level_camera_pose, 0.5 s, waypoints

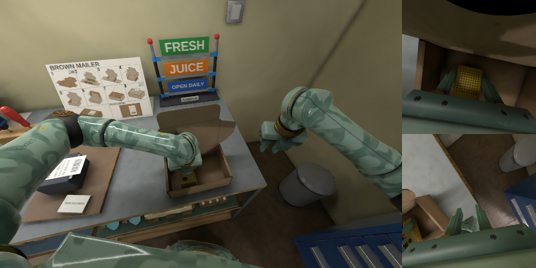R 235 403 271, 2 99 13, 99 0 -14, 30. L -60 522 259, -5 98 21, 98 1 21, 57. Base. Head 8 50. Camera 1335, 0 77 64, 100 0 0
R559601318502599513599500486030 L485630315495598521598501521057 B500500500 E500500

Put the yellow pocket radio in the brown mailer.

L484632316489588546598501522047
